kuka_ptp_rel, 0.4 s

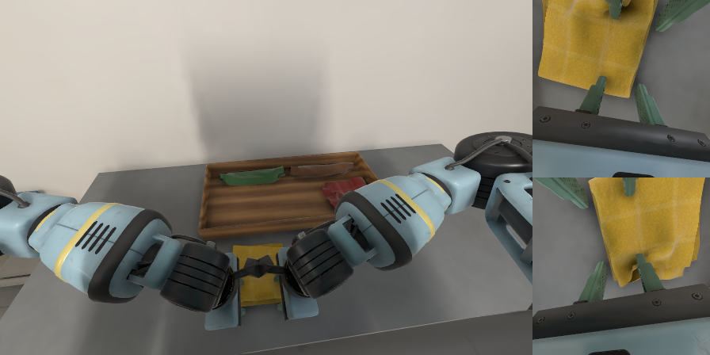R joints 107 29 -110 136 61 -70 23, 300 -59 21, 12 18 -98, 99 0 12, 44. L joints 105 24 -107 133 62 -73 23, 301 34 22, 12 -18 -98, -99 0 -12, 44. Torso joints 452. Base. Head -7 45. Camera 168 -10 510, 71 -9 -70, -12 -99 0

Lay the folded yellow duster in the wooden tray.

R: PTP_REL {A1 -0.65, A2 -0.23, A3 -0.41, A4 -0.67, A5 -0.78, A6 0.27, A7 -0.16}
L: PTP_REL {A1 -0.59, A2 -0.18, A3 -0.43, A4 -0.60, A5 -0.74, A6 0.28, A7 -0.16}
